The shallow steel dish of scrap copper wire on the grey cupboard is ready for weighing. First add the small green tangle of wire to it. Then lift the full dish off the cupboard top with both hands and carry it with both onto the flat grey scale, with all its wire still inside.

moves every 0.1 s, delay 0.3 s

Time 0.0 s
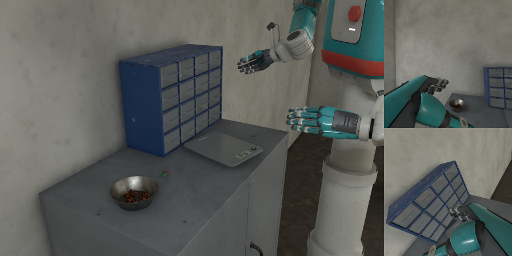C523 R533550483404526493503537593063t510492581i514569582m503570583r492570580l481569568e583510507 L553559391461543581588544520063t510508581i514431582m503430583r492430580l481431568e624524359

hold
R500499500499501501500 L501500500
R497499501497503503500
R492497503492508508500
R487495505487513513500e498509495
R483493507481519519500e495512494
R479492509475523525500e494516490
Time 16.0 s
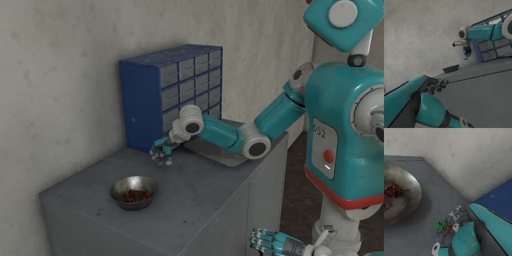C523 R474612448486598485415496553012t510514572i511543573m504529544r493526540l486526536e540601462 L539630394463558572583555498063t510508581i514431582m503430583r492430580l481431568e608597348

R490497480499482504500 L476483503490504505500
R490498480499482504500 L476482502489504505500
R490500481499482504500 L476481501489504504500
R490502482499483503500 L476481501490504504500
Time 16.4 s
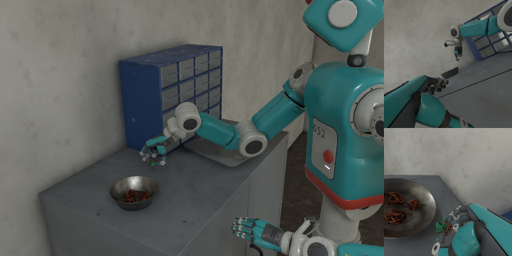C523 R470609440485597480405491529012t510514572i511543573m504529544r493526540l486526536e538598461 L529624395463567565579559484063t510508581i514431582m503430583r492430580l481431568e597595343

R491503482499482504500 L476481501490504505500
R492505483499482504500 L476481501490504505500
R494505487499484503500t501505498i500497499r500501499 L479483501491504505500
R496505490499487503500 L484486501492503504500
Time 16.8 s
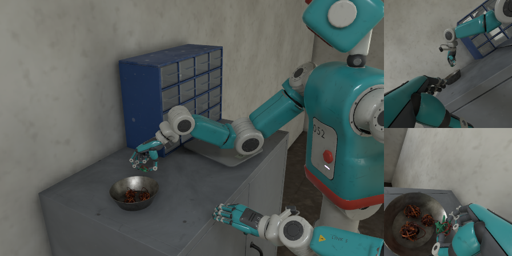C523 R465609431486596475401486504012t510514572i511543573m504529544r493526540l486526536e535596459 L518617395463574556574560470063t510508581i514431582m503430583r492430580l481431568e583588339

R498503494500491502500 L489489501494502503500
R499502496500494502500 L493492501496502502500
L496496501
R501500500500499500500 L499498501
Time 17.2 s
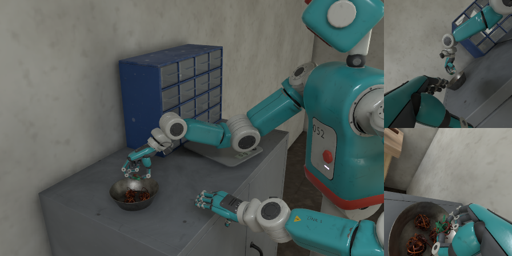C523 R462612426487595471403481483011t511515572i511544573m504529544r493527539l486526536e533593459 L509611395461578549569560459063t510508581i514431582m503430583r492430580l481431568e574580338

hold
hold
hold
hold
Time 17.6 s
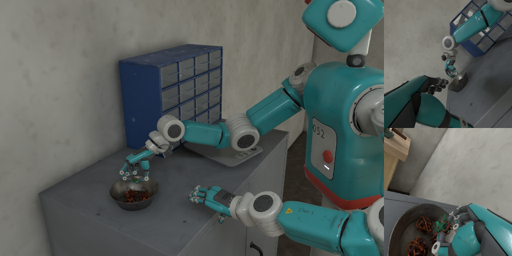C523 R462612425487595471404481479011t511515572i511544573m504529544r493527539l486526536e533593458 L508610395461579547568560457063t510508581i514431582m503430583r492430580l481431568e572579338

hold
R503499500 L503499501
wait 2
L501500501
hold
R502500501
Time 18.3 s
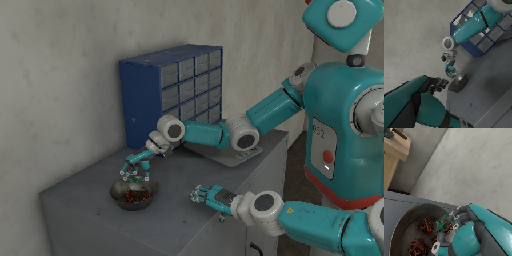C523 R462612425487595471404481479011t511515572i511544573m504529544r493527539l486526536e533593458 L508610395461579547568560457063t510508581i514431582m503430583r492430580l481431568e573579338

R501507501
R499517501
R499519501
R501514501
R502507501
R502502501
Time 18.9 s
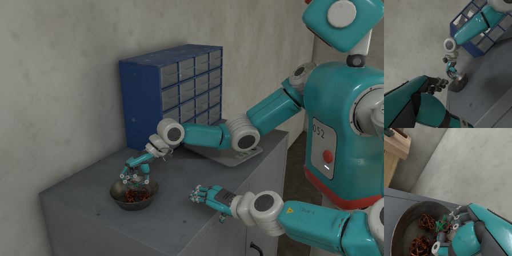C523 R461617425487595471404481479011t511515572i511544573m504529544r493527539l486526536e533594458 L508610395461579547568560457063t510508581i514431582m503430583r492430580l481431568e573579338

hold
hold
hold
Lr500502500
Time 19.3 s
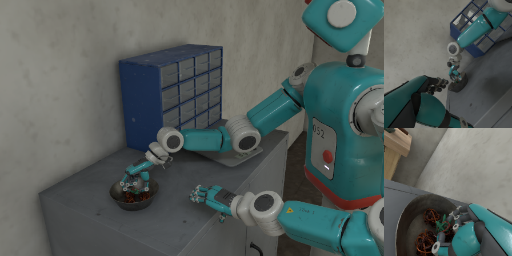C523 R461620425487595471404481479011t511515572i511544573m504529544r493527539l486526536e533594457 L508609395461579547568560457063t510508581i514431582m503430583r492430580l481431568e573579338

Li501500500m501500500r500515499l501508503
Lr501538487l503528502
Li502500500m501500500r501540471l505541487
Rt500503499i501495499 Lm501500500r501527467l504533471
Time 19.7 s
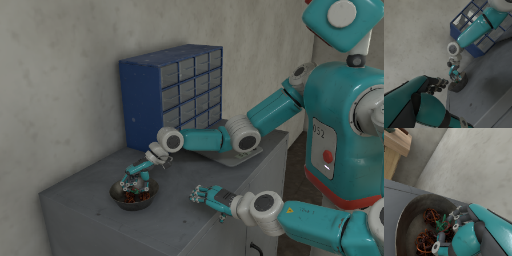C523 R461620425487595471404481479011t511515572i511544573m504529544r493527539l486526536e533594457 L508610395461579547568560457063t510508581i514431582m503430583r492434580l482433568e573579338

Ll502516472
Lr500501492l500502483
Lr500500498
Rt499503499i500497499 Lt500490501i500508501m500508500r500499497l500500497
